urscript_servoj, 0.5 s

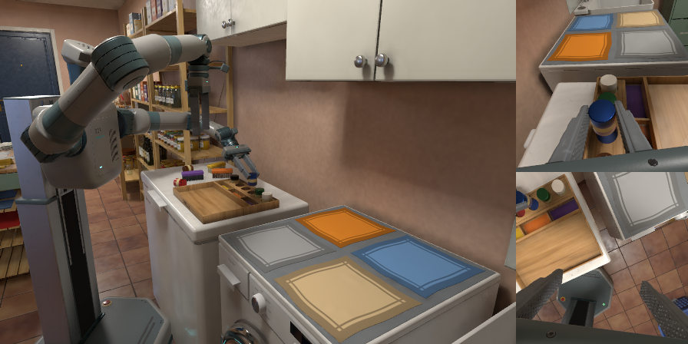R joints 123 28 -91 101 -58 98 -104, 514 -95 347, 0 0 -100, 0 -100 0, 128. L joints 80 63 -89 117 -110 31 17, 660 196 105, 56 -60 -57, -72 -69 2, 41. Torso joints 661. Base. Camera 771 -1190 505, -6 96 -27, 100 6 0
servoj([2.1511, 0.4816, -1.5829, 1.7663, -1.0147, 1.7168, -1.8183]) # right
rq_move(0) # right
servoj([1.4040, 1.0953, -1.5577, 2.0482, -1.9283, 0.5383, 0.2924]) # left
rq_move(173) # left
set_torso([0.661])
set_base([0.000, 0.000, 0.0000])

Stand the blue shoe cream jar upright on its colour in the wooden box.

servoj([2.1532, 0.4810, -1.5816, 1.7629, -1.0123, 1.7196, -1.8199]) # right
servoj([1.3717, 1.0842, -1.5783, 2.0356, -1.9965, 0.4978, 0.3132]) # left
rq_move(181) # left
set_torso([0.659])
set_base([0.000, 0.000, -0.0001])
